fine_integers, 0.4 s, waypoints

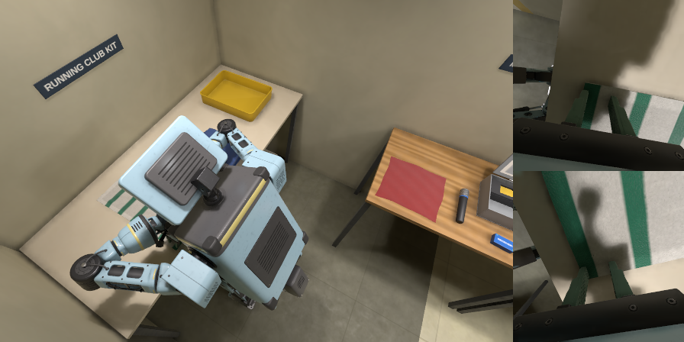R 321 -106 23, 0 -1 -100, 100 1 0, 34. L 310 151 24, 0 21 -98, 100 0 1, 34. Base. Camera -218 289 1204, 28 -48 -83, -86 -51 0
32057,-10634,2310,22130,22255,-85,3442,30970,15120,2384,-21085,-21168,-2277,3418,0,0,0

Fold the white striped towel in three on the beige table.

32048,-10633,1782,22141,22186,-31,3442,30961,15251,1912,-21089,-21221,-2219,3418,77,24,1
